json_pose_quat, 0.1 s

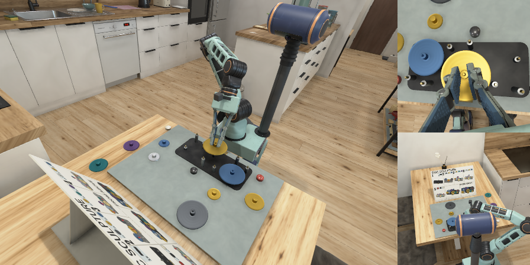R 352 43 860, 47 11 -87, 22 -98 -1, 15. Base. Camera 931 282 1372, -69 -38 -61, -54 84 9
{"arm": {"position": [0.352, 0.043, 0.860], "rotation": [0.032, -0.962, -0.107, -0.248], "gripper": 0.015}, "base": [0.000, 0.000, 0.000]}

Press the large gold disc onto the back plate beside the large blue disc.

{"arm": {"position": [0.351, 0.043, 0.839], "rotation": [0.032, -0.962, -0.107, -0.249], "gripper": 0.000}}
